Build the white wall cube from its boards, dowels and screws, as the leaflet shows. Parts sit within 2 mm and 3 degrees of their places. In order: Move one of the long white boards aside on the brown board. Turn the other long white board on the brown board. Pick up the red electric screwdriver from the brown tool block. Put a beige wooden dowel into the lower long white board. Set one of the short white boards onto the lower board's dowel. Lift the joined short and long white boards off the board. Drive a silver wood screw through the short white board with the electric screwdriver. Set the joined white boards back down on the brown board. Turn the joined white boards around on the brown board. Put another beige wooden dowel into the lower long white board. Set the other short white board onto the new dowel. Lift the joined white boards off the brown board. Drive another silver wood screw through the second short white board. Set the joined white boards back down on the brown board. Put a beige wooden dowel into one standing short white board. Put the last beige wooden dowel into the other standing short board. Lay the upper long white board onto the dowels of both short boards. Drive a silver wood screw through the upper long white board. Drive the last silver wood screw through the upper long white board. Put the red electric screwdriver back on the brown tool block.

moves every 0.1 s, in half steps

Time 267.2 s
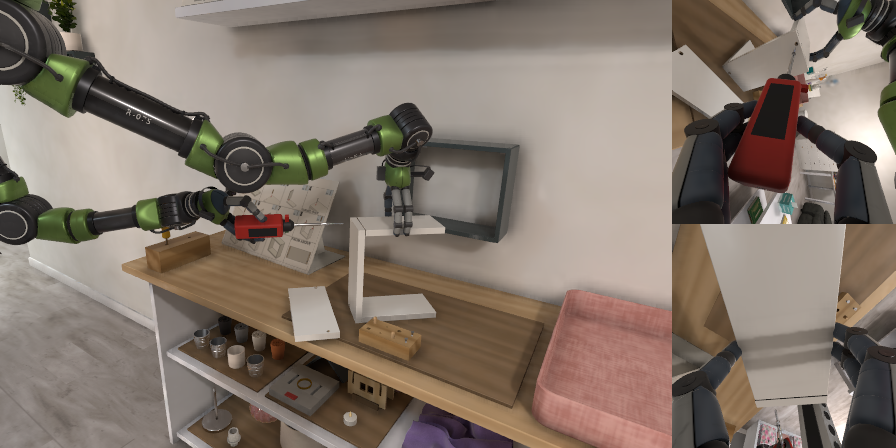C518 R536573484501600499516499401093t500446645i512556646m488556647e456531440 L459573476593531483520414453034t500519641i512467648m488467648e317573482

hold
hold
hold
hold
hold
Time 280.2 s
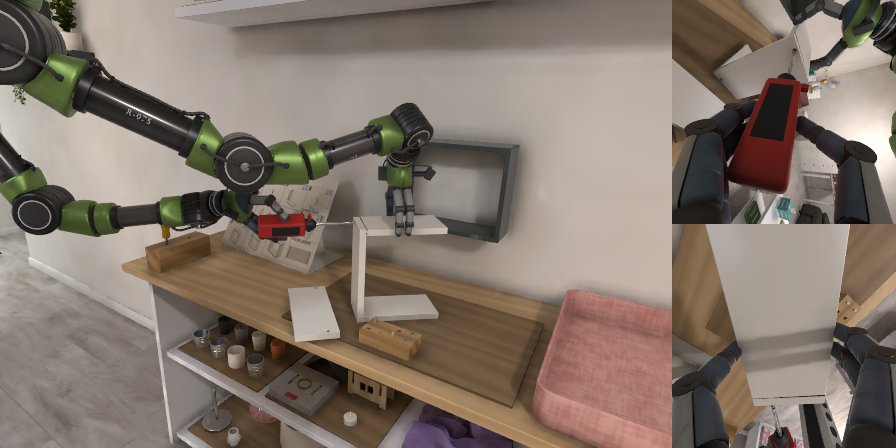C518 R537573483502600500515500401093t500446645i512557647m488556647e457531440 L472573478593532483521414454034t500519640i512467648m488467648e330568483

hold
L506496501
hold
hold
L506496501
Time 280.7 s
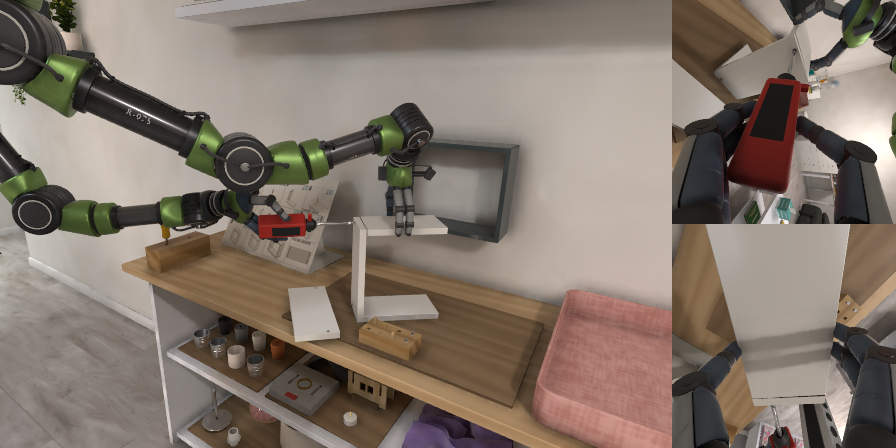C518 R537573483502600500515500401093t500446645i512557647m488556647e457531440 L472573478593532483521414454034t500519640i512467648m488467648e330568484

hold
L508496501
hold
hold
hold
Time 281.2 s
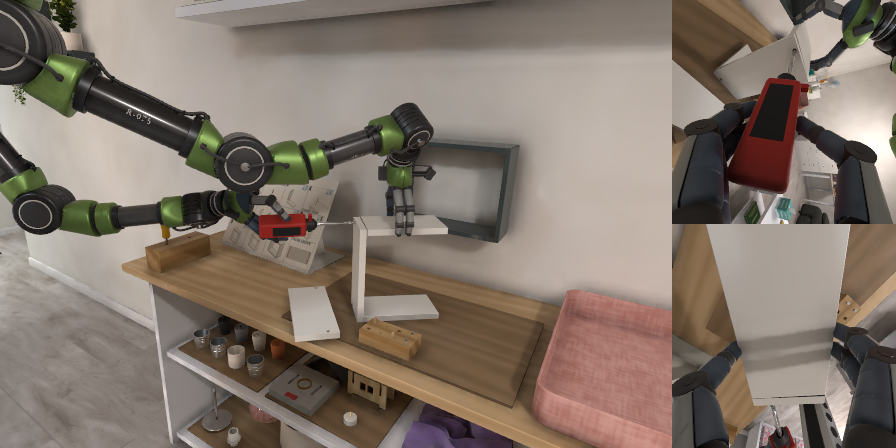C518 R537573483502600500515500401093t500446645i512557647m488556647e457531440 L472573478593532483521414454034t500519640i512467648m488467648e330568484

hold
L508496501
hold
hold
hold
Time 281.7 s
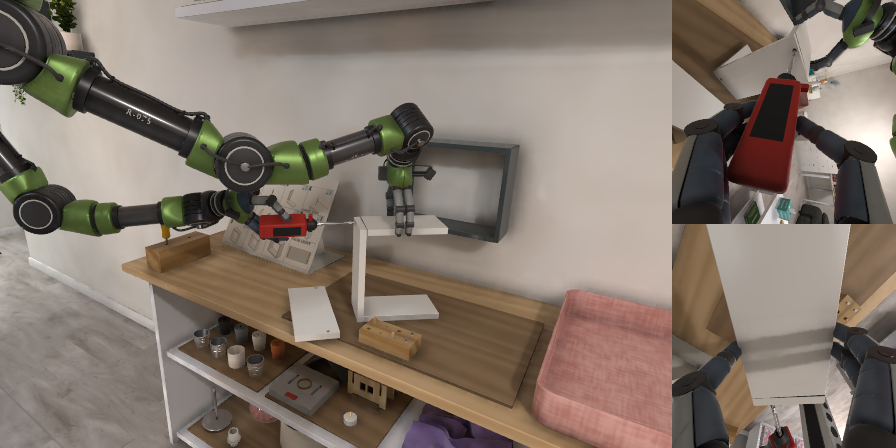C518 R537573483502600500515500401093t500446645i512557647m488556647e457531440 L472573478593532483521414454034t500519640i512467648m488467648e330567484

hold
L508494501
hold
hold
Lt500473488i500536487m500536487
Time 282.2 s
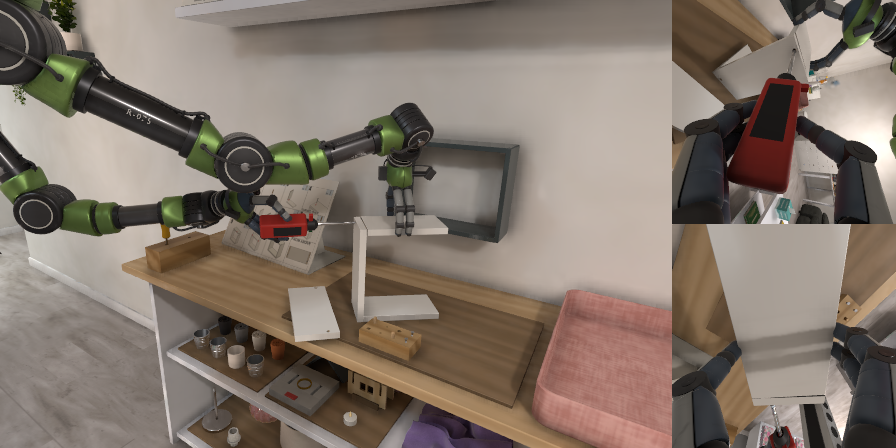C518 R537573483502600500515500401093t500446645i512557647m488556647e457531440 L472573478593532483521414454034t500519640i512467648m488467648e331567484

hold
hold
hold
L506496501
hold
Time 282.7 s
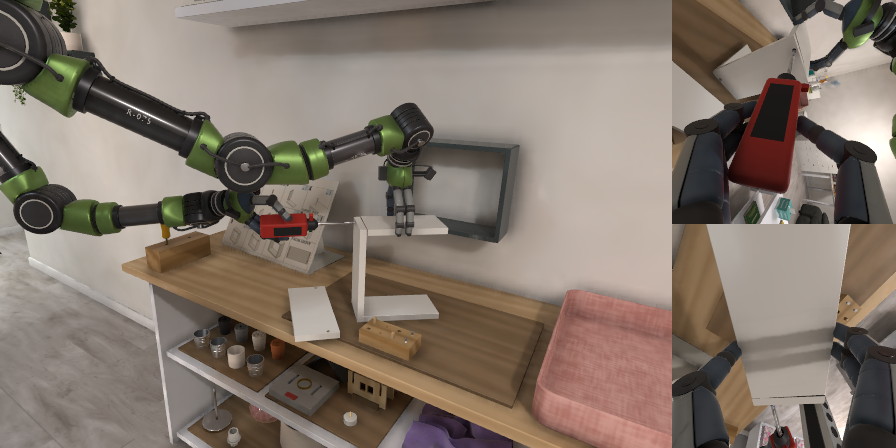C518 R537573483502600500515500401093t500446645i512557647m488556647e457531440 L472573478593532482521414454035t500519641i512467648m488468648e331567484

hold
hold
hold
hold
hold
